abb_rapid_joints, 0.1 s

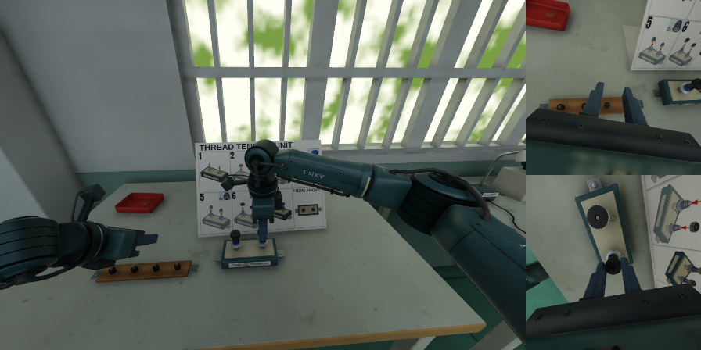R joints 91 13 -84 81 -90 96 158, 483 -6 95, 0 0 -100, 100 2 0, 25. L joints 92 84 -93 140 -129 58 58, 440 272 118, 72 -13 -68, -17 -99 0, 32. Torso joints 340. Base. Camera 121 -1 448, 89 -1 -46, -1 -100 0
T_ROB_R: MoveAbsJ [91.0,12.5,-84.5,81.3,-89.8,96.0,157.9], vmax, fine, tool0;
T_ROB_R: g_MoveTo 25.1;
T_ROB_L: MoveAbsJ [91.5,83.8,-93.0,139.5,-129.4,58.3,57.7], vmax, fine, tool0;
T_ROB_L: g_MoveTo 31.9;
Set_torso [340.5];
Set_base [0.0,0.0,0.0];

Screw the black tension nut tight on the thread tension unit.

T_ROB_R: MoveAbsJ [91.1,12.4,-84.4,81.1,-89.7,96.2,137.9], vmax, fine, tool0;
T_ROB_R: g_MoveTo 39.5;
T_ROB_L: MoveAbsJ [91.5,83.8,-93.1,139.5,-129.4,58.3,57.7], vmax, fine, tool0;
Set_base [-0.2,-0.1,0.0];
